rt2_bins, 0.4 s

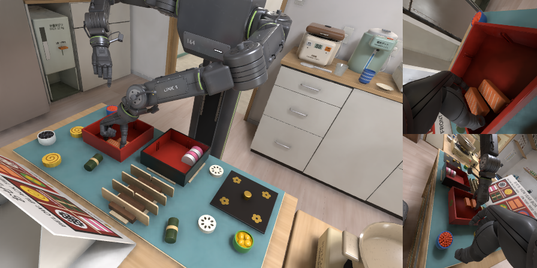R 351 -267 872, 0 0 -100, 60 80 0, 35, tips 13 7 104, 13 73 105, 5 37 62, -8 34 56, -18 33 50. L 513 -79 772, 33 13 -93, -2 99 13, 36, tips 13 -6 105, 12 -72 105, 5 -37 58, -8 -34 52, -18 -34 47. Base. Camera 927 381 1281, -75 -31 -59, -48 86 17

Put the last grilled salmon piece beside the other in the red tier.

0 128 128 128 128 128 128 143 128 128 128 128 128 128 128 128 128 128 128 128 128 128 128 128 128 122 128 128 128 187 128 128 128 128 128 128 128 128 128 128 128 128 128 128 128 128 128 128
